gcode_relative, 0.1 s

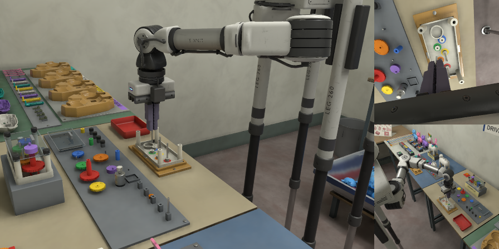R 640 -6 93, 0 1 -100, -100 0 0, 2. Base. Camera 1036 792 457, -50 -78 -38, -85 53 3

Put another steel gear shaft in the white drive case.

G91 G1 X-0.4 Y-1.7 Z-5.7 A-0.3 B0.0 C0.0 S0.0
